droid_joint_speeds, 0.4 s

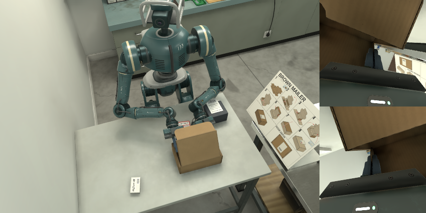R joints 31 24 -59 107 -24 -73 75, 547 -94 113, 92 -7 -38, 11 99 8, 2. L joints 19 15 -47 107 -33 -71 68, 542 101 113, 92 13 -36, -19 98 -11, 2. Torso joints 438. Base. Camera 1217 -277 1284, -64 11 -76, 25 96 -8

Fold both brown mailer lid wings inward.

[0.00, 0.01, -0.01, 0.00, 0.00, 0.00, -0.02, 0.83, 0.00, 0.00, 0.00, 0.00, 0.00, 0.00, 0.00, 1.00, -0.001, 0.000, 0.000, 0.000]
